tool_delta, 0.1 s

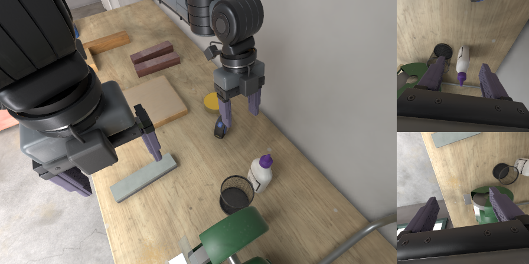R -125 262 125, 0 100 0, 88 0 48, 94. L 79 386 312, 11 97 -23, 90 0 44, 64. Camera 1478, -4 82 57, 100 5 0

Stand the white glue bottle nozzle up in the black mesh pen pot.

R500500500500500500500 L455509516500494500500
